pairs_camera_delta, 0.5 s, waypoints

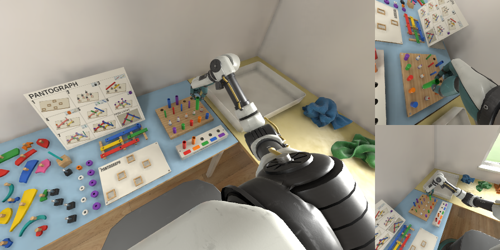R 52 -134 733, -1 56 83, -97 -19 12, 4, tips 15 34 125, 16 62 126, 6 44 67, -10 41 60, -21 40 54. Base. Head -29 54. Camera 702, 1 -57 -82

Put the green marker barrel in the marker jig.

position x=+21 y=+143 z=-53 rotation rx=-0.5 ry=-16.9 rz=-24.2 grip=-4 thumb thumb_x=+1 thumb_y=+6 thumb_z=-2 index index_x=+1 index_y=-6 index_z=-2 middle middle_x=+0 middle_y=+0 middle_z=+0 ring ring_x=+0 ring_y=+0 ring_z=+0 little little_x=+1 little_y=-1 little_z=+0 | base forward=+0 left=+0 turn_left=+0.0 | head pan=+0.0 tilt=-0.1
